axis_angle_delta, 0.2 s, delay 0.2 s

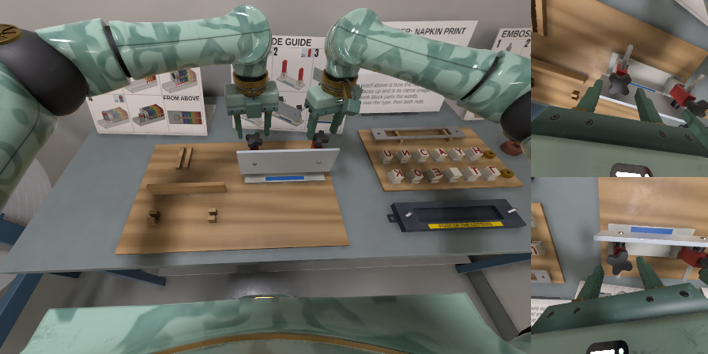R 515 -164 1029, -1 0 -100, -29 96 1, 58. L 514 16 1034, 0 1 -100, 12 -99 -1, 58. Base. Camera 131 -2 1384, 57 -2 -82, -3 -100 0

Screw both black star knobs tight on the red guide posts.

right position: 0.0 -0.1 -2.5; rotation: 0.00 0.00 1.00 8.5
left position: -0.1 -0.1 -2.5; rotation: 0.00 0.00 1.00 8.5
base: 0.0 0.0 0.0
